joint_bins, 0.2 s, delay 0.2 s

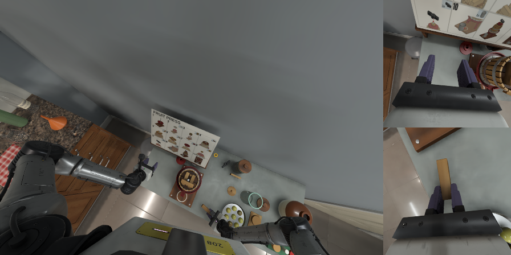R joints 13 34 -122 81 -61 -40 -80, 24 -153 48, 28 51 -81, 88 -48 0, 19. L joints 41 57 -123 122 -32 -64 -69, 242 259 241, 63 -13 -77, -21 -98 0, 50. Torso joints 679. Base. Head 11 69. Camera 215 11 1022, 36 7 -93, 19 -98 0

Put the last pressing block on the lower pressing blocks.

151 134 120 154 150 127 108 0 128 128 128 128 128 128 128 136 129 128 128 128 128 128
